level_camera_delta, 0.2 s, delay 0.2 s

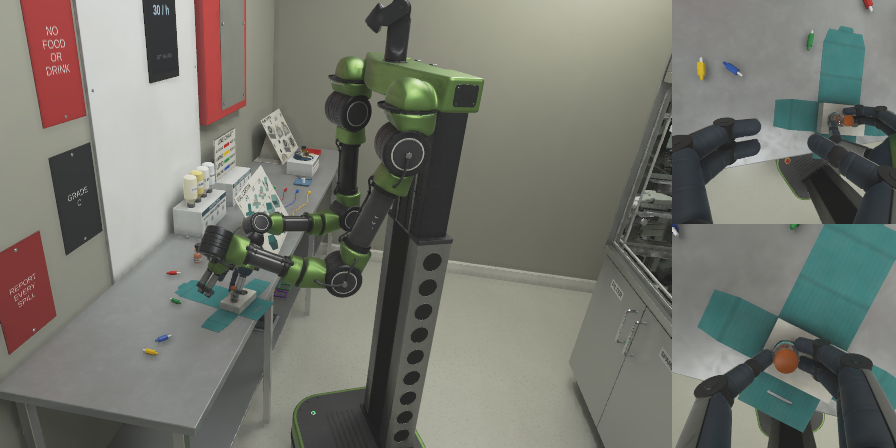R -267 872 1329, -32 95 -5, -18 0 98, 22, tips 0 -19 145, 12 19 146, -12 20 146. L -302 772 1201, -28 94 20, 36 -9 93, 45, tips 0 32 129, 12 -30 131, -12 -30 131. Base. Camera 1780, 3 41 91, 100 -7 0

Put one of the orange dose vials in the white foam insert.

R500510500500500500485t500507498i500493498m500491497 L500500500500500500501t500500500i500500500m500500500 B500500500
